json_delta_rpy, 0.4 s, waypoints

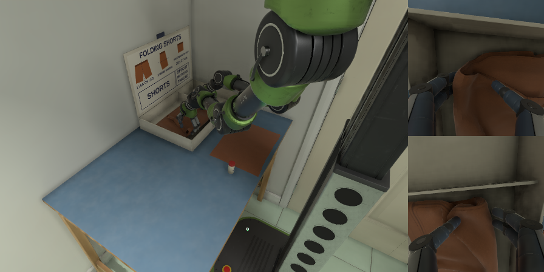R 578 -351 50, 5 0 -100, -100 0 -5, 55, tips 0 -36 146, 12 36 147, -12 36 147. L 578 -151 49, 6 0 -100, 100 0 6, 55, tips 0 37 145, 12 -36 147, -12 -36 147. Base. Camera 17 638 822, 38 -66 -65, -85 -52 2

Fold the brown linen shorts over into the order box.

{"right": {"position": {"x": -8.7, "y": -0.2, "z": -0.3}, "rotation": {"roll": 0.1, "pitch": 0.3, "yaw": 0.0}, "thumb": {"thumb_x": 0.0, "thumb_y": -1.2, "thumb_z": 0.0}, "index": {"index_x": 0.0, "index_y": 0.4, "index_z": 0.5}, "middle": {"middle_x": 0.0, "middle_y": 0.1, "middle_z": -0.1}}, "left": {"position": {"x": -8.7, "y": -0.2, "z": 0.1}, "rotation": {"roll": 0.1, "pitch": 0.8, "yaw": 0.0}, "thumb": {"thumb_x": 0.0, "thumb_y": 0.1, "thumb_z": 0.0}, "index": {"index_x": 0.0, "index_y": -0.1, "index_z": -0.1}, "middle": {"middle_x": 0.0, "middle_y": -0.6, "middle_z": 0.5}}}
